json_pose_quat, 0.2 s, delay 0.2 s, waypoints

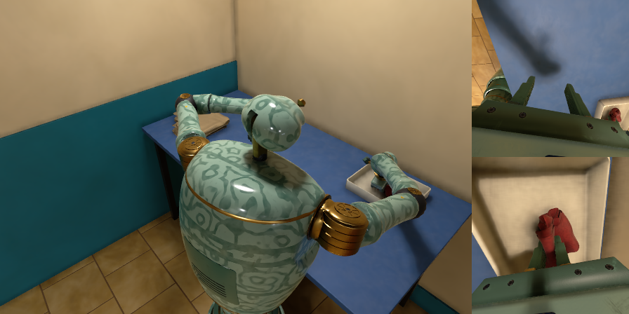R 696 -215 839, 44 -6 -89, 89 -11 45, 17. L 425 222 1002, 8 -5 -100, 87 -49 9, 60. Base. Camera -451 -370 1778, 61 52 -61, 63 -78 -4
{"right": {"position": [0.696, -0.215, 0.839], "rotation": [0.173, 0.729, 0.644, 0.152], "gripper": 0.017}, "left": {"position": [0.425, 0.222, 1.002], "rotation": [0.039, 0.863, 0.504, 0.021], "gripper": 0.060}, "base": [0.000, 0.000, 0.000]}

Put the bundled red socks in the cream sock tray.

{"right": {"position": [0.692, -0.214, 0.830], "rotation": [0.169, 0.730, 0.646, 0.146], "gripper": 0.012}, "left": {"position": [0.425, 0.222, 1.001], "rotation": [0.039, 0.867, 0.497, 0.021]}}
